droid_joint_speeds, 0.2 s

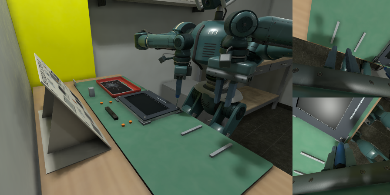R joints 89 -4 -86 95 -91 95 -40, 333 110 113, 0 0 -100, -65 -76 0, 17. L joints 121 77 -108 115 -79 98 -130, 374 360 182, 0 0 -100, 21 -98 0, 22. Torso joints 388. Base. Camera 793 647 392, -44 -80 -41, -88 48 2

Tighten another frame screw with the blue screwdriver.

[0.02, 0.00, -0.02, 0.01, 0.01, -0.02, -1.95, 1.00, 0.00, 0.00, 0.00, 0.00, 0.00, 0.00, 0.00, 0.80, 0.000, 0.000, 0.000, 0.00]
